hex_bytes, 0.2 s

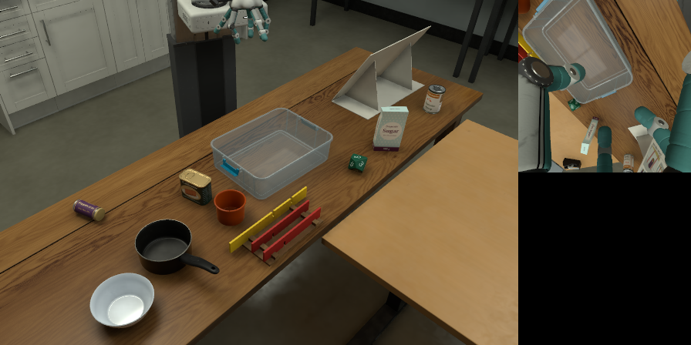R -30 609 1422, 8 98 -19, 71 8 70, 74, tips 0 -46 147, 112 -36 129, 26 36 147, -26 36 147, -112 -36 129. Base. Camera 1011, 1 64 77, 100 -1 0

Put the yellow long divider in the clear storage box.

7448EF99782C6B0AFFAA580085A8018008008007CD7B28018337B2801800800800800800800
